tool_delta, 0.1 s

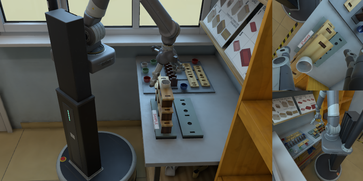R 162 756 1199, -2 100 4, 74 -1 68, 152, tips 0 -93 176, 30 123 158, 0 90 178, -30 125 157. Base. Camera 1015, 1 58 82, 100 -1 0

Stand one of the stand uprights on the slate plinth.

R548530522500502488500t500500500i500501499m500500500r500500500 B500500500
